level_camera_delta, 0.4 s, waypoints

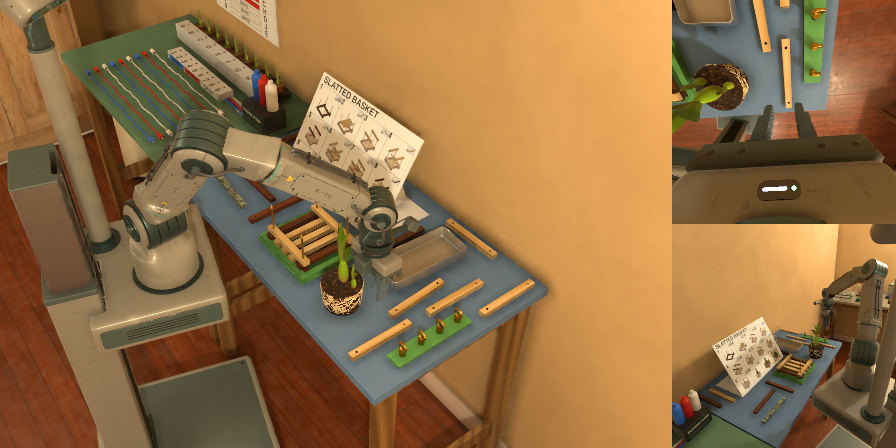R 66 1126 1056, 0 100 0, 59 0 -81, 30. Base. Camera 1298, -1 66 75, 100 2 0

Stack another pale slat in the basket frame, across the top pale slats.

R503642489500502500500 B500500500
